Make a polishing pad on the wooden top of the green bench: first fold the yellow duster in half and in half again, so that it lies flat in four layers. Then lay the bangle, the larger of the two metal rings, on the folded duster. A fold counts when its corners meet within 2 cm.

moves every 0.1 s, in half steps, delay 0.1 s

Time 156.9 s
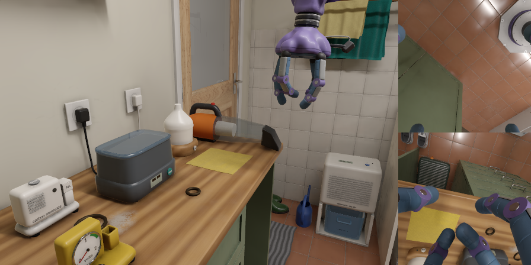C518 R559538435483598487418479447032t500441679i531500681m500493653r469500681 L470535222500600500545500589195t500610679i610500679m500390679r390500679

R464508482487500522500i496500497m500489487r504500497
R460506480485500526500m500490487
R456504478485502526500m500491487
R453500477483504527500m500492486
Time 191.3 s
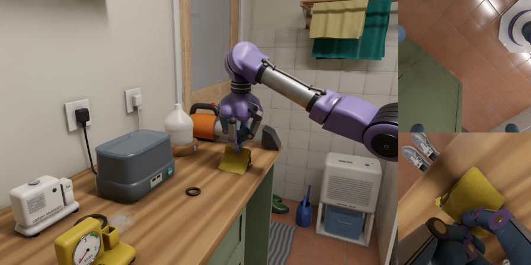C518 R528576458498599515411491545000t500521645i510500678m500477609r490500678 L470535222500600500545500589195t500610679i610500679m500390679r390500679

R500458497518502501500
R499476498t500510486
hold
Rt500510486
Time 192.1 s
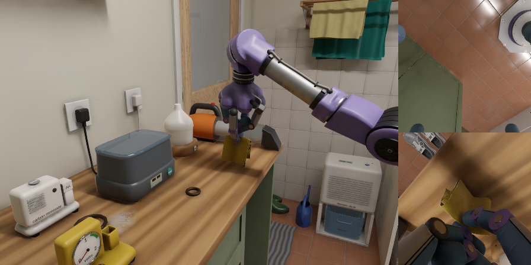C518 R528570458498597523411487545000t500521646i510500678m500477609r490500678 L470535222500600500545500589195t500610679i610500679m500390679r390500679

hold
Rt500510486
hold
Rt500510486
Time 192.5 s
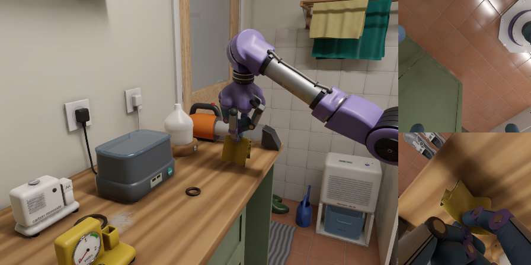C518 R528570458498597523411487545000t500521647i510500678m500476608r490500678 L470535222500600500545500589195t500610679i610500679m500390679r390500679

hold
hold
hold
hold
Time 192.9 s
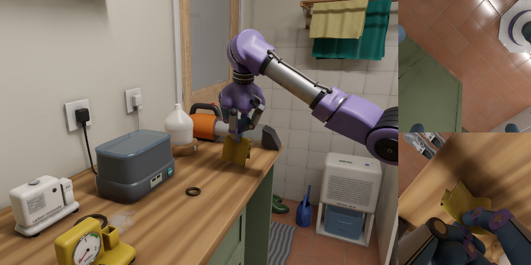C518 R528570457498597523411487545000t500521646i510500678m500477609r490500678 L470535222500600500545500589195t500610679i610500679m500390679r390500679

hold
hold
hold
R497508492509500496500
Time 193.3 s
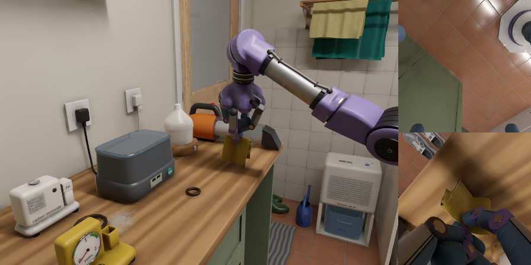C518 R528571458498597524411487545000t500521647i510500678m500476608r490500678 L470535222500600500545500589195t500610679i610500679m500390679r390500679

R493516483517502493500t500510486
R484522472520502490500
R481522464520502490500t500510486
R478520457516502491500
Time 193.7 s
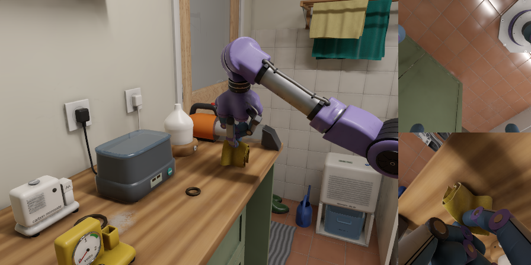C518 R526574453504593535411487544000t500521646i510500678m500477609r490500678 L470535222500600500545500589195t500610679i610500679m500390679r390500679

R478520454510502493500
R477522455503502490500
R476526458500502490500m500498503
R477526462498500491500t500510486
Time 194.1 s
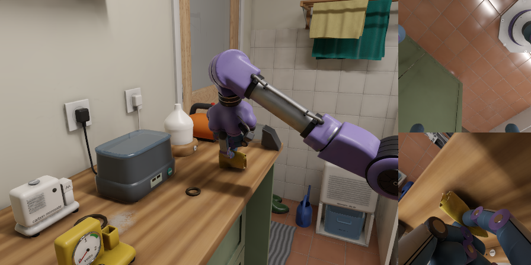C518 R520580442511592539411492545000t500521646i510500678m500476608r490500678 L470535222500600500545500589195t500610679i610500679m500390679r390500679

R482530466t500510487
R485530469496500498500t500510486
R485530474493500498500
R489526481489500496500
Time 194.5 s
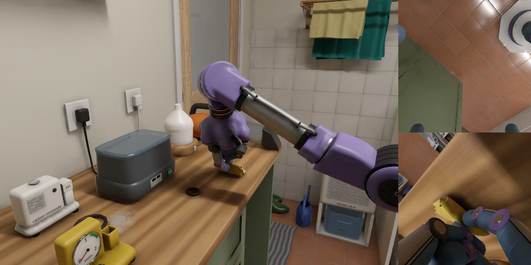C518 R517585437513592536411495545000t500521645i510500678m500477609r490500678 L470535222500600500545500589195t500610679i610500679m500390679r390500679

R490522487488500494500
R495512494492500496500
Rt500510486
Rt500510486
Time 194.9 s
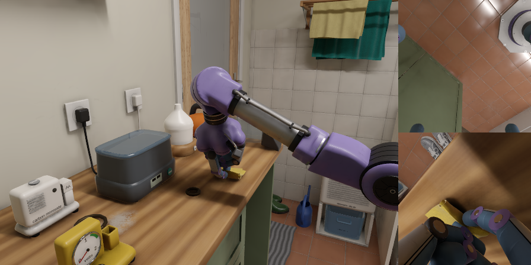C518 R516589434516594531411500545000t500521646i510500678m500477608r490500678 L470535222500600500545500589195t500610679i610500679m500390679r390500679

R500498500t500510487
R500496500498500501500t500510486
R499484506t500509487
R499470516497500502500
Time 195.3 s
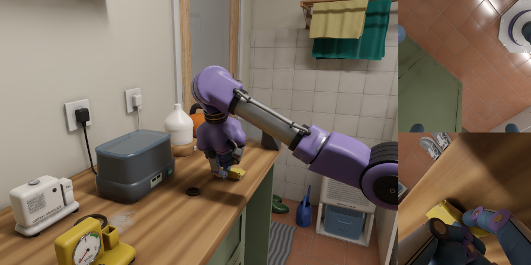C518 R516587435515594530411500545000t500521645i510500678m500477609r490500678 L470535222500600500545500589195t500610679i610500679m500390679r390500679

R501460524494500502500t500509487
R502456533491502502500t500510486
R502456543488502501500
R501460549488502501500t500510486
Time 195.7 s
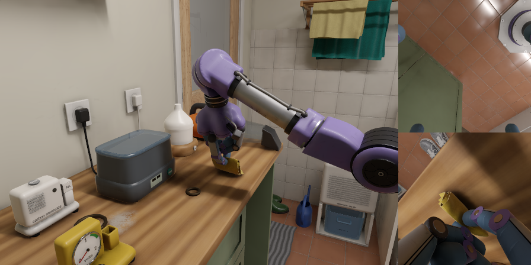C518 R516577443514596523411502546000t500521646i510500678m500477608r490500678 L470535222500600500545500589195t500610679i610500679m500390679r390500679

R502466553488502501500t500510487
R505474554490500500500t500510486
R506482555490500500500t500509487
R508486554492502499500
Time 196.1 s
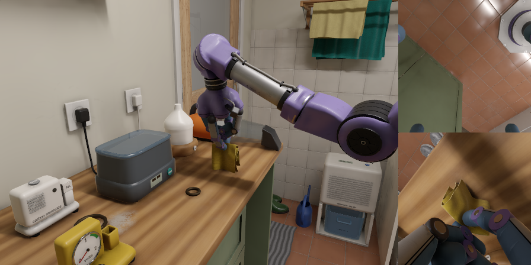C518 R518572454515598515412506546000t500521645i510500678m500477608r490500678 L470535222500600500545500589195t500610679i610500679m500390679r390500679

R506490548492502499500t500509487
R503492535494500499500t500510486
R501494519
R500498507t500510487
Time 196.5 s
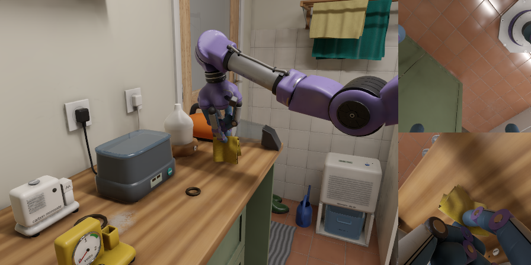C518 R518571460516598511412509546000t500521646i510500678m500477608r490500678 L470535222500600500545500589195t500610679i610500679m500390679r390500679

hold
hold
Rt500509487
hold
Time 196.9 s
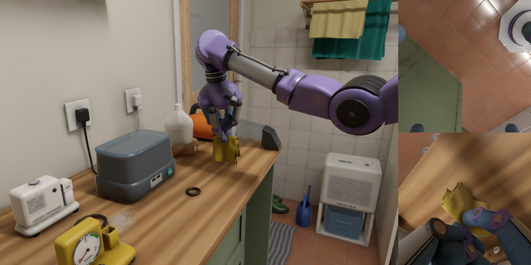C518 R518571460516598512412509546000t500521646i510500678m500477608r490500678 L470535222500600500545500589195t500610679i610500679m500390679r390500679

hold
Rt500509486
Rt500510486
Rt500510487
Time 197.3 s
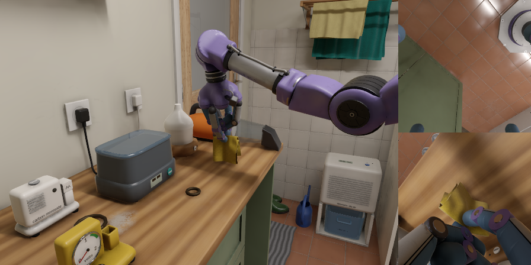C518 R518571460516598512412508546000t500521646i510500678m500477608r490500678 L470535222500600500545500589195t500610679i610500679m500390679r390500679

hold
hold
Rt500509487
Rt500509487
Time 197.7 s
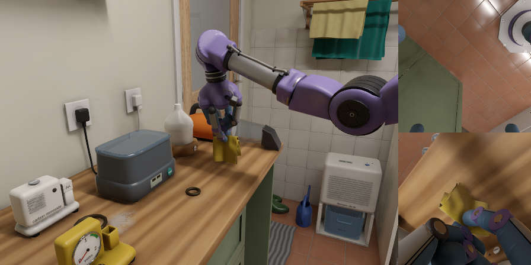C518 R518571460516598512412508546000t500521645i510500678m500477608r490500678 L470535222500600500545500589195t500610679i610500679m500390679r390500679

hold
Rt500509486
Rt500510486
Rt500510487
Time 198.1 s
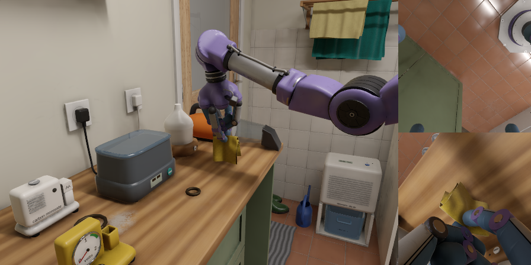C518 R518571460516598512412508546000t500521646i510500678m500476608r490500678 L470535222500600500545500589195t500610679i610500679m500390679r390500679

hold
R495506496506500498500
R488514491514500492500
R479520488517498493500t500509487
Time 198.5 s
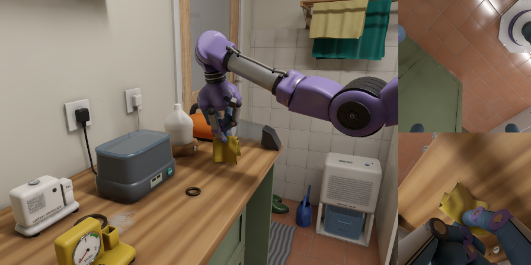C518 R517572460518597516412508547000t500521646i510500678m500477608r490500678 L470535222500600500545500589195t500610679i610500679m500390679r390500679

R469520488515494496500
R466522488512490499500
R467522485508488501500t500510486
R467522482504488505500t500510487
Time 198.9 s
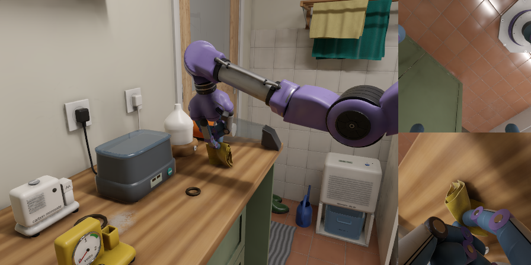C518 R509577457517595526409505541000t500521646i510500678m500477608r490500678 L470535222500600500545500589195t500610679i610500679m500390679r390500679

R470522483500486507500t500510487
R472526476499488508500
R474528472499490508500t500509487
R480528473498494507500
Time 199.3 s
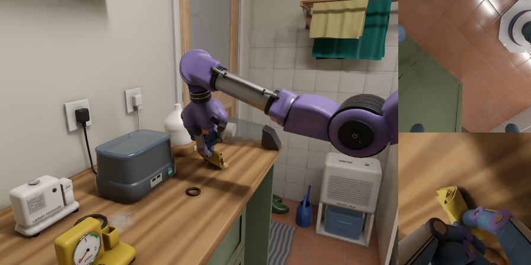C518 R504582452511596527406501534000t500521646i510500678m500477608r490500678 L470535222500600500545500589195t500610679i610500679m500390679r390500679

R485530476495498504500
R486526481495498504500t500509486
R490522483494498502500t500510486
R494514489t500510487
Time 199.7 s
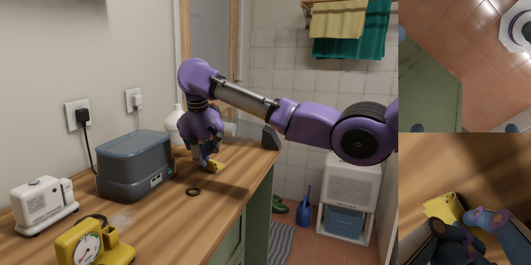C518 R501588448508597524405500532000t500521646i510500678m500476607r490500678 L470535222500600500545500589195t500610679i610500679m500390679r390500679

hold
hold
Rt500509487
hold
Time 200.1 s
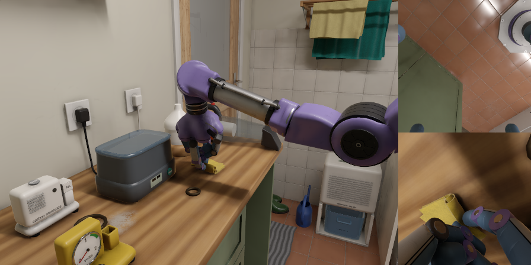C518 R501588447508597523405500532000t500521645i510500678m500477608r490500678 L470535222500600500545500589195t500610679i610500679m500390679r390500679

R504488502501502502500
R508472507504504502500t500509486
R516462515502506503500t500510486
R524456522502508503500t500510487
